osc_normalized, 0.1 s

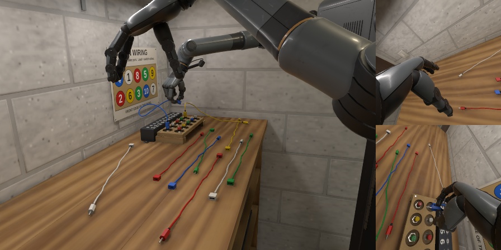R 537 -455 1016, -8 -10 -99, 72 68 -13, 0, tips 16 34 108, 25 56 109, 6 45 64, -14 43 56. L 586 151 1188, 0 0 -100, -100 0 0, 96, tips 17 13 122, 29 -106 123, 6 -107 125, -18 -107 121. Base. Camera 530 670 1226, -3 -96 -27, -100 4 -2

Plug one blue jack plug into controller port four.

[0.045, -0.052, 0.003, -0.054, -0.077, -0.164, 0.99, 0.000, 0.000, 0.000, 0.000, 0.000, 0.000, 0.000, 0.000, 0.000, 0.000, 0.000, 0.000, 0.000, 0.000, 0.000, 0.000, 0.000, 0.000, -1.00, 0.000, 0.000, 0.000, 0.000, 0.000, 0.000, 0.000, 0.000, 0.000, 0.000, 0.000, 0.000, 0.000, 0.000, 0.000]
